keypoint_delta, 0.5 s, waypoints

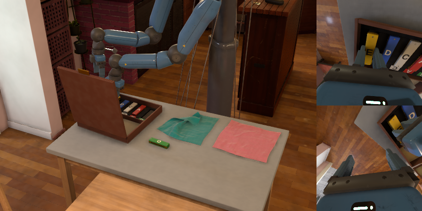R -344 947 1913, -7 100 -3, 41 0 -91, 94. L -264 1047 1815, -14 99 2, 85 13 -51, 25. Base. Camera 1875, -1 52 86, 100 2 0

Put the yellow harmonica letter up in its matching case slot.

R500500500 L500507502489498511530506486 B500500500
